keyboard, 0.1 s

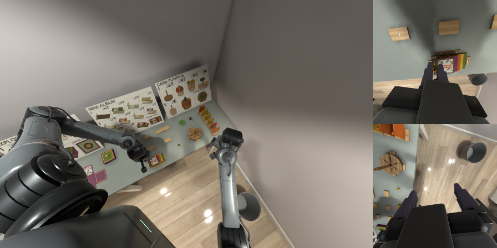R 183 697 180, 0 100 0, 79 0 -62, 94. L -259 859 162, 0 100 0, 98 0 18, 14. Base. Camera 924, 0 90 44, 100 0 0

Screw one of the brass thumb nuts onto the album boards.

L> f4 x7
